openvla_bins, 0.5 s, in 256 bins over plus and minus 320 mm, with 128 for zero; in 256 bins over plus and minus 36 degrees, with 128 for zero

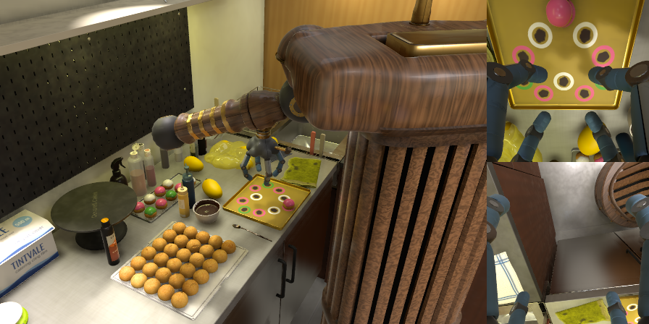R 704 -23 1607, 0 86 51, -100 5 -8, 195, tips 0 -110 179, 109 0 179, 0 109 179, -109 0 179. L 79 52 1673, 1 85 52, 24 50 -83, 84, tips 0 52 179, 52 0 179, 0 -52 179, -52 0 179. Base. Camera 1035, 0 -86 -51

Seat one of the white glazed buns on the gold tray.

128 128 128 128 128 128 255 128 128 128 128 128 128 128 128 128 128 128 128 76 111 144 132 129 127 111 128 128 128 128 128 128 128 128 128 128 128 128 128 128 128
